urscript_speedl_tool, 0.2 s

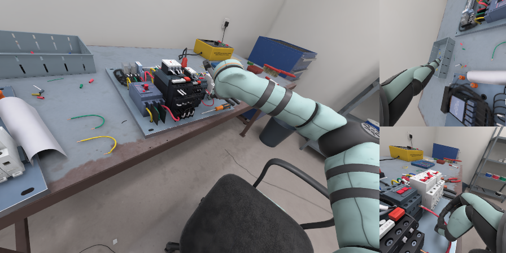R 153 259 480, -30 84 46, 82 -1 57, 0, tips 14 32 91, 16 43 92, 6 38 53. L -366 84 200, -23 96 -15, 26 -9 -96, 25, tips 47 -87 63, 22 -121 81, 3 -129 86. Base. Head -28 15. Camera 315, 16 65 74, 97 -24 0

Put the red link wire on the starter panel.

speedl(in_tool([-0.002, -0.003, 0.004, 0.07, 0.04, 0.01]), a=5) # right
rq_move(255) # right
set_thumb([0.000, 0.000, 0.000]) # right
set_index([0.000, 0.000, 0.000]) # right
set_middle([0.000, 0.000, 0.000]) # right
speedl(in_tool([0.000, 0.000, 0.000, 0.00, 0.00, 0.00]), a=5) # left
rq_move(176) # left
set_thumb([0.000, 0.000, 0.000]) # left
set_index([0.000, 0.000, 0.000]) # left
set_middle([0.000, 0.000, 0.000]) # left
set_base([0.000, 0.000, 0.00])
set_head([0.00, 0.00])
